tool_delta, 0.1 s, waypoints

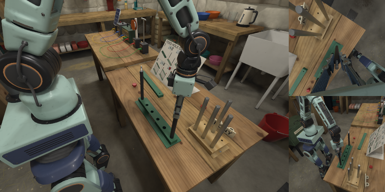R 129 403 369, 0 100 0, -31 0 -95, 19. Base. Camera 621, -1 65 76, 100 1 0

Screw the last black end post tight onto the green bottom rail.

R501501500499500530481 B501499500
